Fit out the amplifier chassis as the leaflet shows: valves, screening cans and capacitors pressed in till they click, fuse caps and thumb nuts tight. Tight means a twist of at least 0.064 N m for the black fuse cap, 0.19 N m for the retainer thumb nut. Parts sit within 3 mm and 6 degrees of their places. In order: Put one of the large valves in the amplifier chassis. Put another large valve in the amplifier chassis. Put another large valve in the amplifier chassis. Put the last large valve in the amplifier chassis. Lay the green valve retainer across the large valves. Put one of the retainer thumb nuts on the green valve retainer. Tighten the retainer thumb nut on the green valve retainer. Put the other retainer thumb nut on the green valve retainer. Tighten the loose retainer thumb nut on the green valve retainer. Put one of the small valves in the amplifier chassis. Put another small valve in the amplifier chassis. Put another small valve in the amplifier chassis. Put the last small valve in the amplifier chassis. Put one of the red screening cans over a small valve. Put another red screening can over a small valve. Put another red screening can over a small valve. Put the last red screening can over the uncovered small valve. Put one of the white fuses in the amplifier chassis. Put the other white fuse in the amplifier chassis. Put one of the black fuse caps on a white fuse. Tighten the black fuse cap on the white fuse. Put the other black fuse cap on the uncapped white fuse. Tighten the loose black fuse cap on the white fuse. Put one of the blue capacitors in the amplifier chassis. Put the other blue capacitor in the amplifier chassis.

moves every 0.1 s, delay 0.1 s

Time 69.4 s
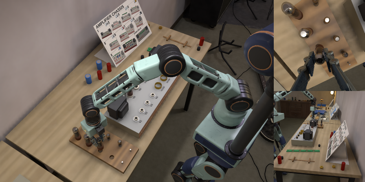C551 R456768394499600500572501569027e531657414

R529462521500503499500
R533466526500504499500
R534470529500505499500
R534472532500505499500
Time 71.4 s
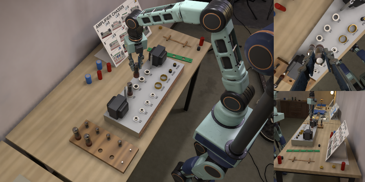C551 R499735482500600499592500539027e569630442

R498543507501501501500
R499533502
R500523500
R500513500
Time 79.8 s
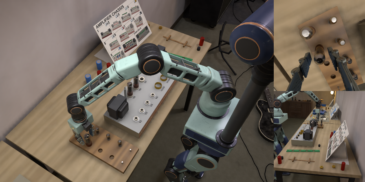C551 R439778402500600500564500577052e513662421

R500500500
hold
R500500500500500500468
hold
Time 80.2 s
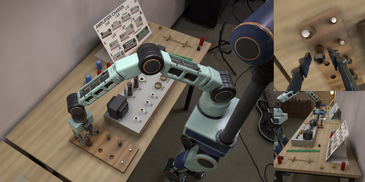C551 R439778402500600500564500577051e513662421

hold
hold
hold
hold
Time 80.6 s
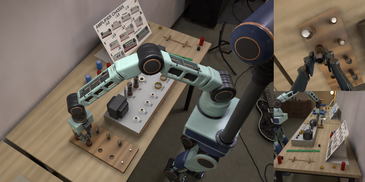C551 R439778402500600500564500577028e513662421

R500494500
R500483501
R502470506
R505459514500502500500
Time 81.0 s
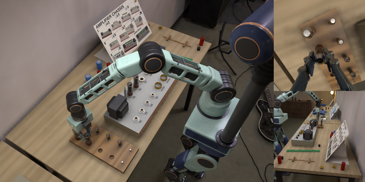C551 R439773403500600500564500577028e514660421

R509457523500504500500
R512459531500504499500
R513464537500505499500
R515467540500506499500e521479520
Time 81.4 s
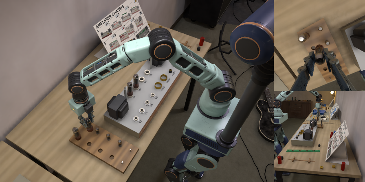C551 R443754414499600500568501573028e522649426

R517469540500506499500
R519469541500506499500
R520472541500506499500
R522476543500507499500
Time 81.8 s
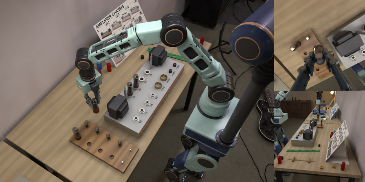C551 R449742430499600500574501567028e532639434

R524482545500507500500
R526488545500507500500
R528492544501507499500
R530494544501508499500
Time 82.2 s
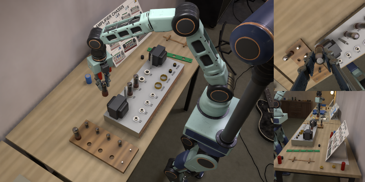C551 R462733452499600500581501558028e543632439

R532494544500508499500
R533494543500507499500
R534495541500507500500
R536497540500508500500
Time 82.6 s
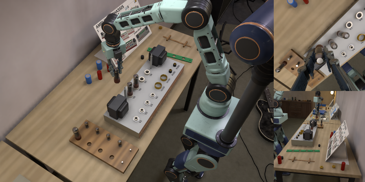C551 R476731471499600500588501548028e552628443

R537498539500508499500
R538499538500507499500
R538503536501507499500
R539508534501507500500
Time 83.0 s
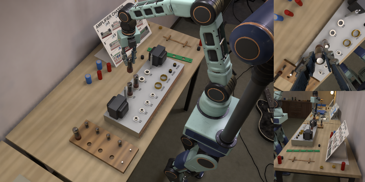C551 R490730487500600500592501539028e561625445

R533520528500506500500
R523536520500504500500
R512546511501502499500
R506543505501501499500
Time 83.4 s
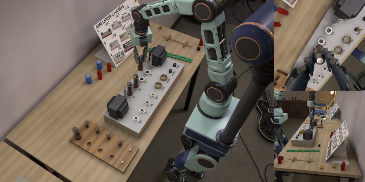C551 R505742499499600500595501531028e563625449

R503533503
R501523501
R500514500
hold
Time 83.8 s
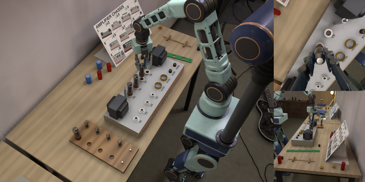C551 R506755500500600500595500530028e557629454

hold
hold
hold
R500504500
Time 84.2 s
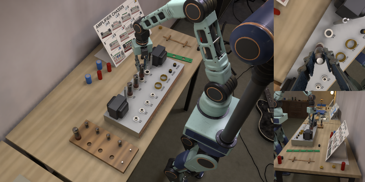C551 R506756500500600500595500530028e557629454

R501509499
R501510499
R500508500
R500507500
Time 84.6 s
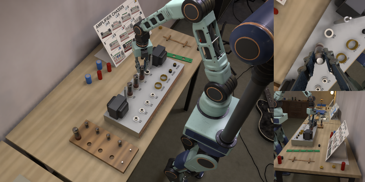C551 R507759500500600500595500530028e556630455

R500508500
R500508500
R500507500
R500505500
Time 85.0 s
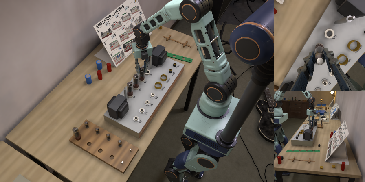C551 R507762500500600500595500530028e554631456

hold
hold
R500501500
R500498500
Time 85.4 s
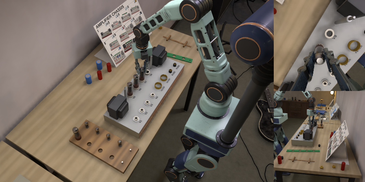C551 R507762500500600500595500530028e554631457

hold
R500497500
hold
hold
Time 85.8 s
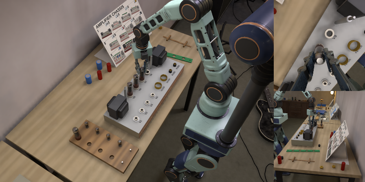C551 R507762500500600500595500530028e554631456

R500498500500500500515
hold
hold
hold
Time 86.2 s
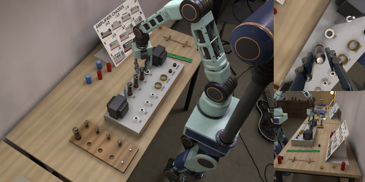C551 R507762500500600501595500530043e554631456

hold
hold
R501494500
R501482500
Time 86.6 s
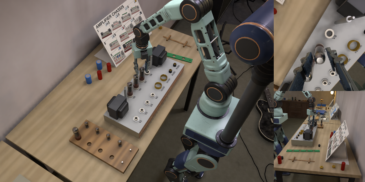C551 R507762500500600500595500530043e554631456

R497470497
R492461491500499500500
R484466482499497500500
R473480470499495500500
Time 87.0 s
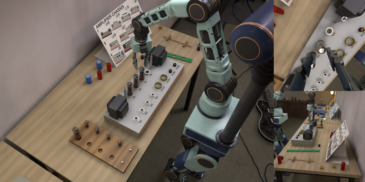C551 R504748498500600501595500531043e559627451

R465492462500494500500
R462497460500494499500
R463498461500494500500
R463498461500494500500
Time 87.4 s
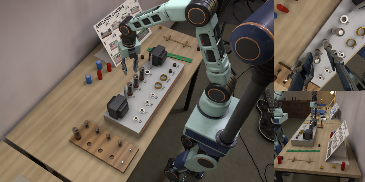C551 R489744481500600500592499540043e556627446

R464498461500493500500
R463499461499493500500
R464502461499494501500
R463506461500494501500e478512496
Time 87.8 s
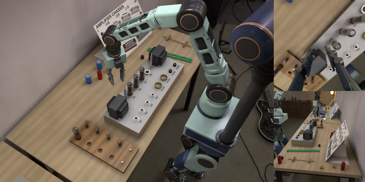C551 R473743464501600500588499548043e548630442

R463510461500494501500
R464513462500494500500
R464514461500493500500
R464514461500494501500
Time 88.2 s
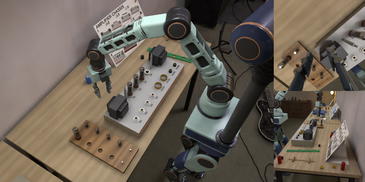C551 R457748446501600501582499557043e537637440

R465514463500494501500
R465514463499494501500
R464515462499494501500
R464515462500494501500
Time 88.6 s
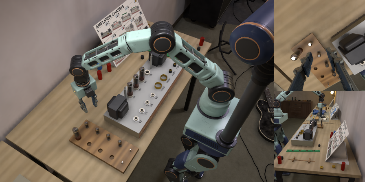C551 R441754429501600500577499564043e523648434

R467514464500494501500
R472514470500495501500
R478513478500496501500
R485510485500497501500
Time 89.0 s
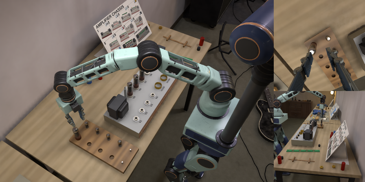C551 R428761415501600500572499570043e512663426

R492507491
R497503496
hold
hold
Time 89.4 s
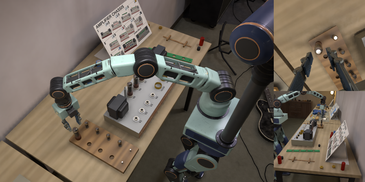C551 R424763412501600501570499571043e508670423

hold
R498508500500500500508
R497517499
R498526499
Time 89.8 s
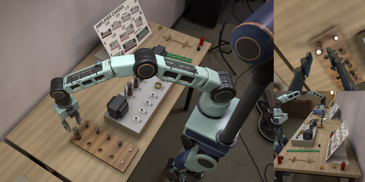C551 R424765412500600500570499571049e508670423

R500529500
R500524500
R499517500
R500508500
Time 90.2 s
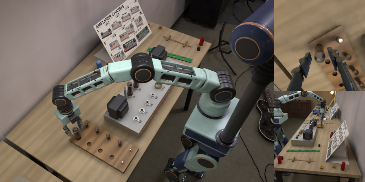C551 R424776411501600500570499571051e506676423

hold
hold
hold
R500500500500500501469
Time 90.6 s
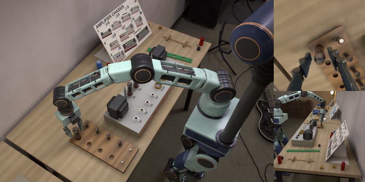C551 R424778411500600500570499571051e505676423

hold
R500500500
hold
hold
